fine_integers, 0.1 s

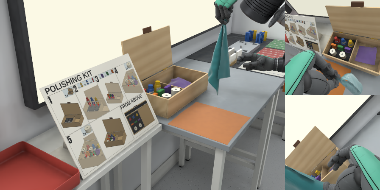R 457 -152 970, 54 84 -8, 84 -54 3, 33, tips 15 23 124, 24 71 125, 6 71 125, -10 41 66, -21 39 59. L 509 -12 1176, 0 -32 -95, -65 -72 24, 0, tips 14 -41 125, 24 -48 125, 6 -50 125, -10 -43 56, -22 -42 51. Base. Camera 36 1218 1439, 53 -74 -42, -81 -58 0
45747,-15233,97000,-16860,-9539,-15858,3303,1487,2276,12435,2371,7063,12543,627,7095,12534,-974,4051,6572,-2137,3892,5937,50923,-1161,117594,26602,-9833,1563,0,1372,-4055,12455,2369,-4827,12509,579,-4957,12549,-1024,-4324,5603,-2189,-4164,5060,0,0,0

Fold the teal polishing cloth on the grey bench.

45698,-14532,96873,-17266,-9015,-16353,3128,1487,2375,12435,2372,7012,12544,627,6997,12534,-978,4066,6574,-2077,3966,5897,51327,-1047,117507,26493,-8281,1532,0,1565,-5135,12098,2228,-4407,12357,553,-4549,12348,-1037,-4349,5594,-2139,-4142,5088,0,11,2
